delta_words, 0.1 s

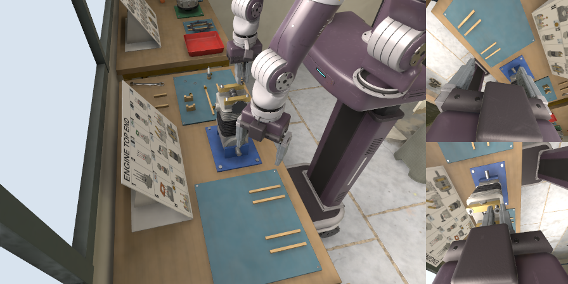R 82 509 722, 0 100 0, 98 0 22, 15. L 104 505 419, 0 100 0, -83 0 56, 94. Base. Camera 787, -2 75 66, 100 2 0

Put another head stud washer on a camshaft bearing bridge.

R down 5 tipaway 0 close 2 L right 0 B500500500
